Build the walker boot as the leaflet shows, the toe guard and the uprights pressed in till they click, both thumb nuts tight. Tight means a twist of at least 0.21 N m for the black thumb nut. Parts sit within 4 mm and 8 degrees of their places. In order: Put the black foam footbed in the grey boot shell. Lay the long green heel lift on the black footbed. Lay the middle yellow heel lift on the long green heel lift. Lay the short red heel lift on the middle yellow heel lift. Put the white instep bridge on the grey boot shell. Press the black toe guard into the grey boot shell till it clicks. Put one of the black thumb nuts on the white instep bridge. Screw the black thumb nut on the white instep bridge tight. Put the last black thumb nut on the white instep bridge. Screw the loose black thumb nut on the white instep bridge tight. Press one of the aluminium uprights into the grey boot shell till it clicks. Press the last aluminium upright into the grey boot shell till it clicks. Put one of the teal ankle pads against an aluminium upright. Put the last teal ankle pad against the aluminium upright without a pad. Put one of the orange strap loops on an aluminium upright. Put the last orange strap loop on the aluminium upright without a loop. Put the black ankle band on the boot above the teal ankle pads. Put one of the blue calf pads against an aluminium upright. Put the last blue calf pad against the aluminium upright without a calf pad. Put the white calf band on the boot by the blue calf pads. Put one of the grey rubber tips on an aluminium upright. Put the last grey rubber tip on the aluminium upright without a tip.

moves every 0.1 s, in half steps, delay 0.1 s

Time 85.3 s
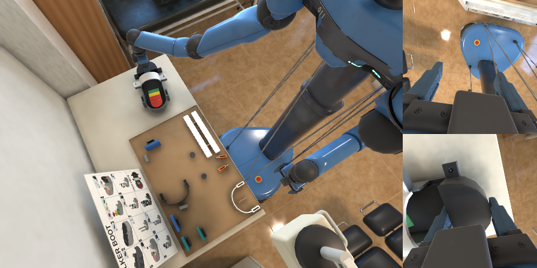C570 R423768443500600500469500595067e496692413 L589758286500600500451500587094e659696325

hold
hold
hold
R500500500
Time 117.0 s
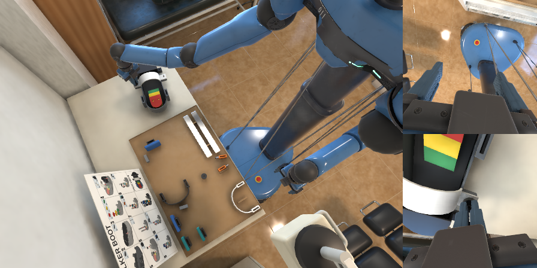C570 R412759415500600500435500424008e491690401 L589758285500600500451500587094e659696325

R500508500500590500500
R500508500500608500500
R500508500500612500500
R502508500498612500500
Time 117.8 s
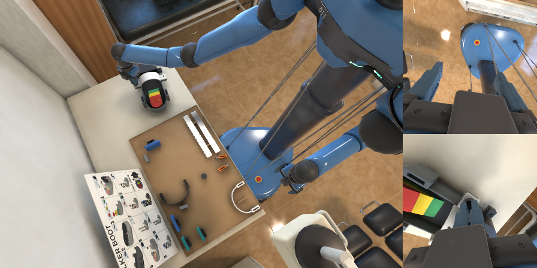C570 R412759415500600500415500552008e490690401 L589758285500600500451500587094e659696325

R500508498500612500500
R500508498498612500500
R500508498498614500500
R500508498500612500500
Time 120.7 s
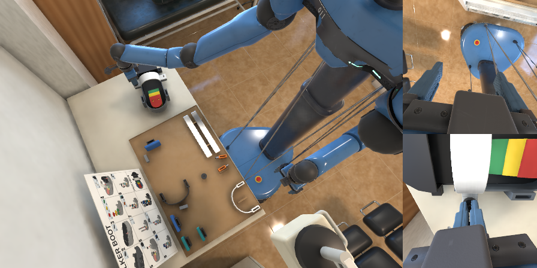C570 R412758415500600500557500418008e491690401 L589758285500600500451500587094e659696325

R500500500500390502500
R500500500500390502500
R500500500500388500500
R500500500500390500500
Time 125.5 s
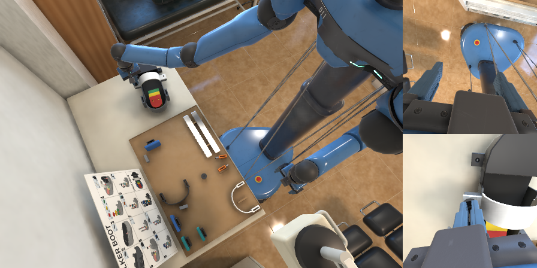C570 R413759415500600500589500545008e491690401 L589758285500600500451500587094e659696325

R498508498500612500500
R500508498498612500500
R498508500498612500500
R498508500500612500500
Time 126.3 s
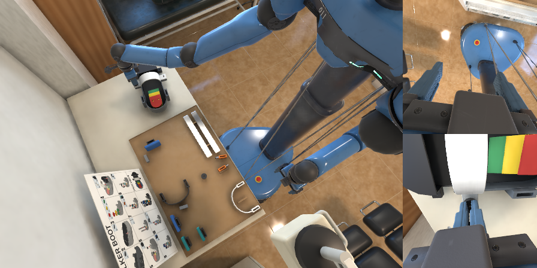C570 R412759415500600500533500406007e490690401 L589758285500600500451500587094e659696325

hold
hold
R500508498
hold
R500502498
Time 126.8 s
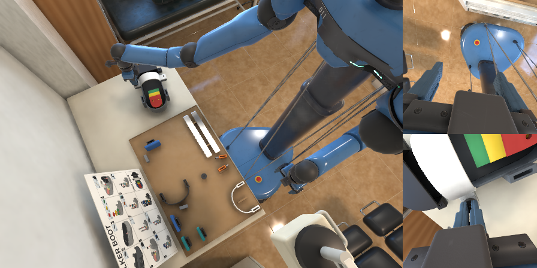C570 R412759415500600500505500400007e490690401 L589758285500600500451500587094e659696325

R500496498500492500500
R500496498500454500500
R500496500500412500500
R502498500500392500500
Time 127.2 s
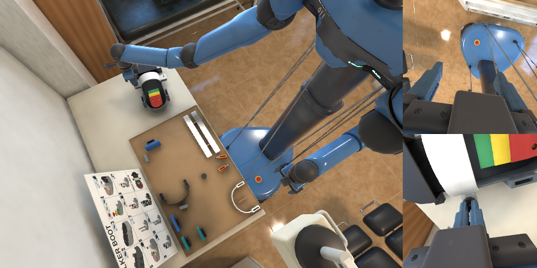C570 R412759415500600500520500402008e491690401 L589758285500600500451500587094e659696325

R502498500500390500500
R500500500500390500500
R500500500498388500500
R500500500500388500500
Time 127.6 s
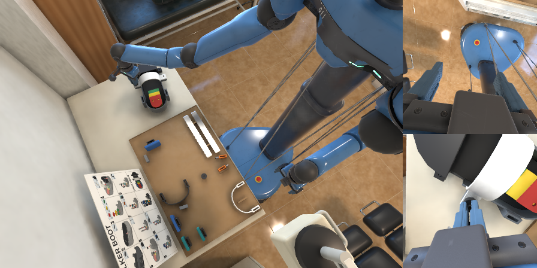C570 R412759415500600500591500459008e491690401 L589758285500600500451500587094e659696325

R500500500500390500500
R500500500500390500500
R500498500500390500500
R502500500500390500500
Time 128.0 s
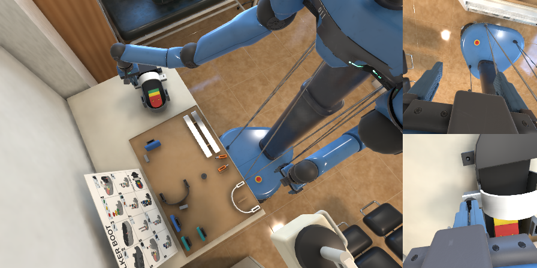C570 R412759415500600500591500541008e491690401 L589758285500600500451500587094e659696325

R500500500500390500500
R500500500500390500500
R500500500500388500500
R500500500500388500500
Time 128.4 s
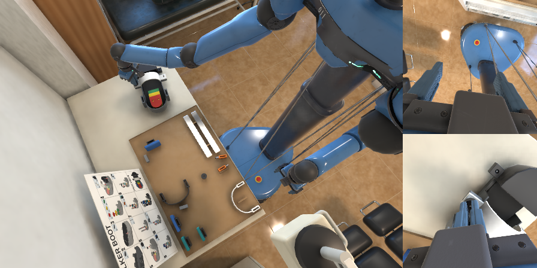C570 R412759415500600500530500596008e491690401 L589758285500600500451500587094e659696325

R500498500500390500500
R500498500500390500500
R500500500500388500500
R500500500500388500500
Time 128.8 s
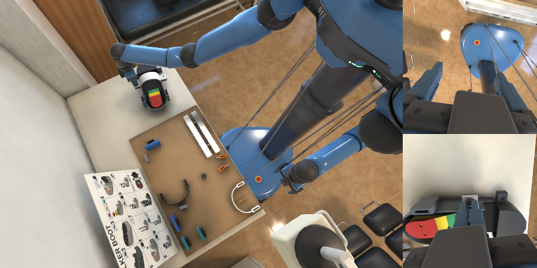C570 R412759415500600500448500585008e491690401 L589758285500600500451500587094e659696325

R500500500500390502500
R500498500500390502500
R502500500500390500500
R502500500500390500500
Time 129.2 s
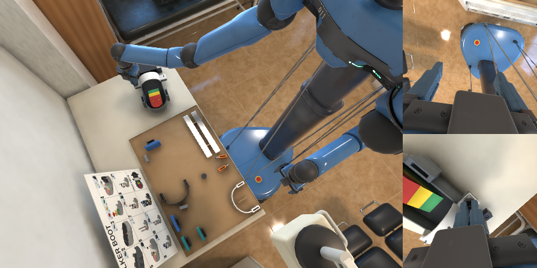C570 R412758415500600500401500517008e491690401 L589758285500600500451500587094e659696325

R500500500500390500500
R500500500500388500500
R500500500500396500500
R500506500500436500500
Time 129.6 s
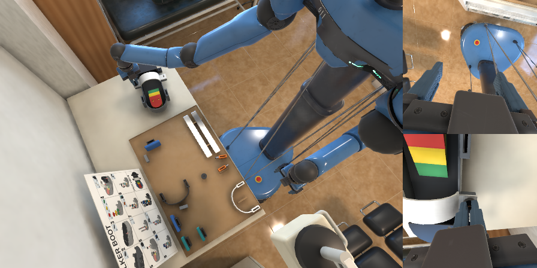C570 R413759415500600500422500438008e491690401 L589758285500600500451500587094e659696325

R500510500500486502500
R500508500500542502500
R500508500500584500500
R500508500500602498500
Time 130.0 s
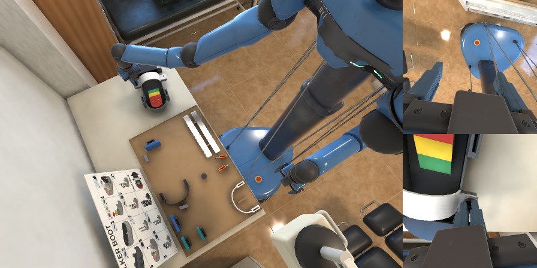C570 R413759415499600500419499441008e491690401 L589758285500600500451500587094e659696325

R500508498498606498500
R500508498500606500500
R502508498500606500500
R502508498500604500500
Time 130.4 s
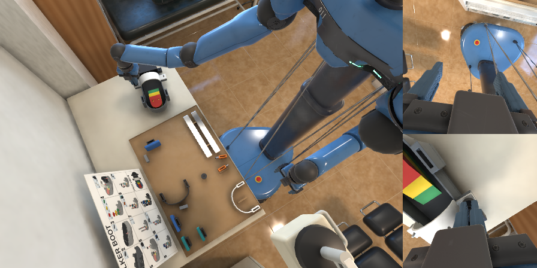C570 R412759415500600500401500517008e490690401 L589758285500600500451500587094e659696325

R502508498498598500500
R500508498498562500500
hold
hold
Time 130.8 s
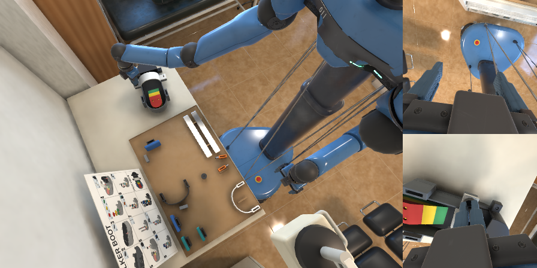C570 R413759415500600500426500567007e491690401 L589758285500600500451500587094e659696325

hold
R500500498
R500494498500500500527
hold
R500496500
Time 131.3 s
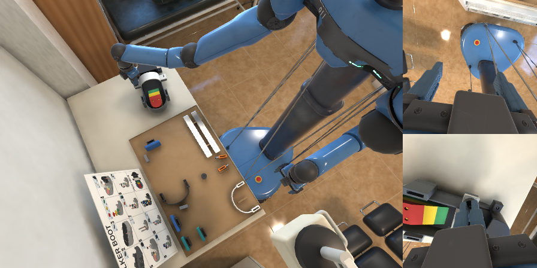C570 R413759415500600500426500567008e491690401 L589758285500600500451500587094e659696325

hold
hold
R500498500
R498500498
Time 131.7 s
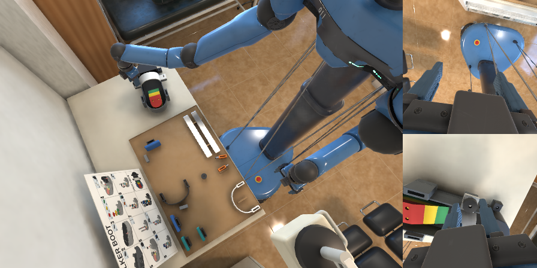C570 R413758415500600500426500567034e491690401 L589758285500600500451500587094e659696325

R495502494
R491504491500498500500
R493508493
R498512498
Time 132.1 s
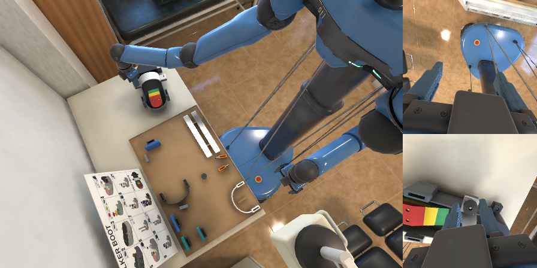C570 R412759414500600500426500567034e490689401 L589758285500600500451500587094e659696325

R500512500
R500506500500500500466
R500502500
hold
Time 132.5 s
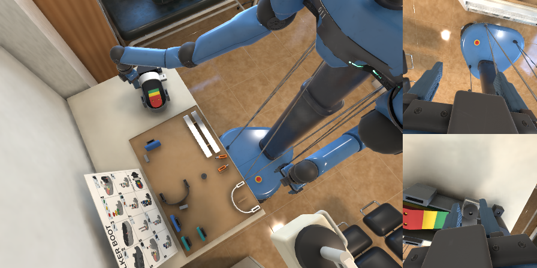C570 R411761413500600500425500567034e489688401 L589758285500600500451500587094e659696325

hold
hold
hold
R500498500500502500500
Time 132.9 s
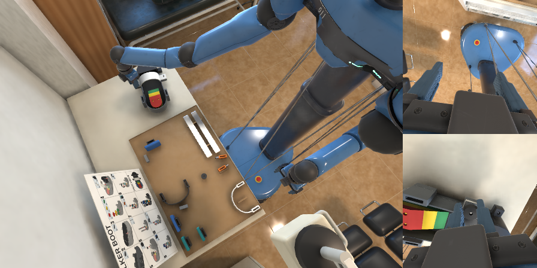C570 R411761413500600500425500566026e489688401 L589758285500600500451500587094e659696325

R500498502500516500500
R498498502500532500500
R498498502500538500500
R498498502500538500500
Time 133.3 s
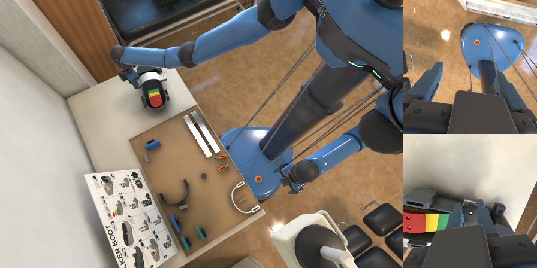C570 R411761414500600500434500575025e489688401 L589758285500600500451500587094e659696325

R498498502500540500500
R498498502500540500500
R500498502500540500500
R500498502500540500500
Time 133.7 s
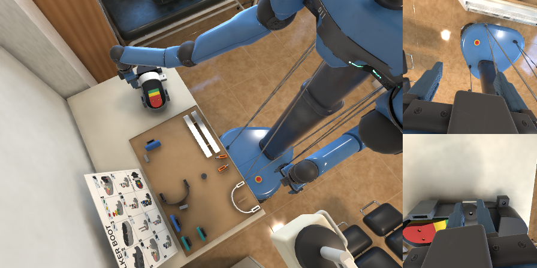C570 R411761414500600500459500591025e488688401 L589758285500600500451500587094e659696325

R500498502500540500500
R500498502500538500500
R500498500500526500500
hold
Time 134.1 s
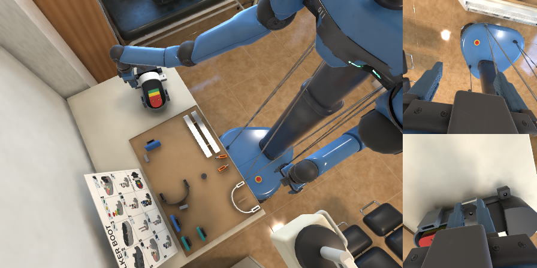C570 R411761415500600500486500599025e488687401 L589758285500600500451500587094e659696325

hold
R500498500500520500500
R500498502500534500500
R500498500500526500500
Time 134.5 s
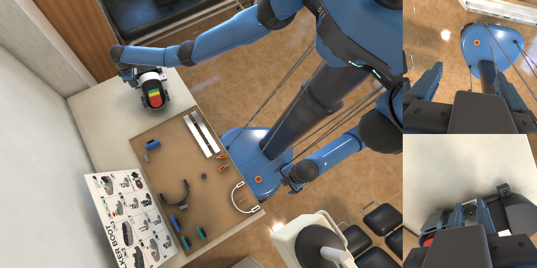C570 R411761415500600500495500600025e488687401 L589758286500600500451500587094e659696325

hold
hold
R500498498500510500500
R500498498500516500500
